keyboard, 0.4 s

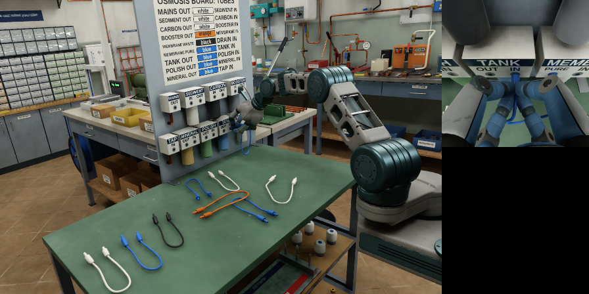R 35 385 1281, -51 69 52, 84 51 15, 4, tips 0 -11 156, 11 0 156, 0 12 159, -12 0 159. Base. Camera 538, -3 34 94, 100 8 0

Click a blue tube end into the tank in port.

> a4 w5 x4
